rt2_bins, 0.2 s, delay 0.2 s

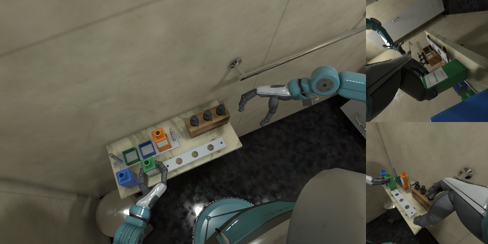R 391 -189 185, -25 59 -77, 92 38 0, 67, tips 15 6 124, 21 88 125, 4 88 125. L 407 198 99, 96 -11 -24, 10 99 -6, 41, tips 15 -19 124, 21 -74 125, 4 -75 125. Base. Camera 192 111 859, 39 -11 -92, -44 -90 -7

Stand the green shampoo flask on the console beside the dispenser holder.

0 128 128 128 128 128 128 77 128 128 128 128 128 128 128 128 128 128 128 128 128 130 130 141 128 134 129 128 124 129 128 126 129 128 128 128
